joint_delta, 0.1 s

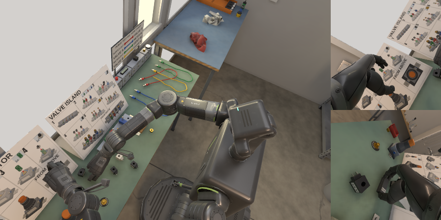R joints 78 -1 -99 65 82 -35 -35, 504 184 19, 34 4 -94, -10 99 0, 47, tips 15 16 124, 23 78 125, 6 78 125, -10 40 60, -21 40 55. L joints 118 73 -124 114 34 -28 48, 553 324 218, 52 9 -85, -79 44 -43, 65, tips 15 -7 124, 23 -87 125, 7 -86 125, -10 -40 66, -22 -39 59. Torso joints 289. Base. Camera 195 440 1065, 14 -59 -79, -88 -44 17

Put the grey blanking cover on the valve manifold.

R501500501501500500501485t507552477i498472492m500473490r500501498l500500499 Lt500500500i501499500m500500500r500500500l500500500 B500500500
